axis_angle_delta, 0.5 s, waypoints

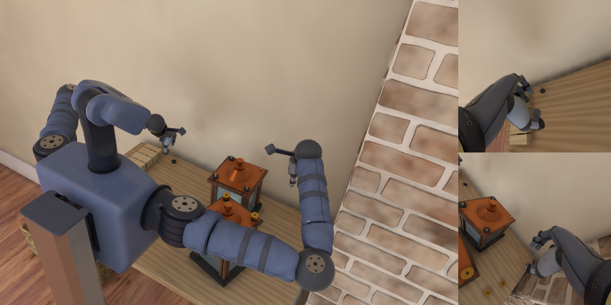R 477 -365 1204, 5 2 -100, 94 33 6, 38, tips 15 21 124, 24 73 126, 6 74 126, -10 40 66, -21 39 59. L 580 212 995, -1 -1 -100, -96 -29 1, 23, tips 17 -20 107, 16 -74 108, 6 -43 74, -10 -40 66, -22 -39 59. Base. Camera -450 -606 1994, 71 36 -61, 51 -86 7

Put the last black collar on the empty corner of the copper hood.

right gripper: 3.8; thumb: 0.0 0.0 0.0; ring: 0.0 0.0 0.0; little: 0.1 0.0 -0.1
left position: 9.1 5.4 -14.3; rotation: 0.01 -0.02 1.00 29.8; gripper: 2.4; thumb: 0.0 0.0 0.0; index: 0.0 0.0 0.0; middle: 0.0 0.0 0.0; ring: 0.0 0.0 0.0; little: 0.0 0.0 0.0
base: 0.0 0.0 0.0
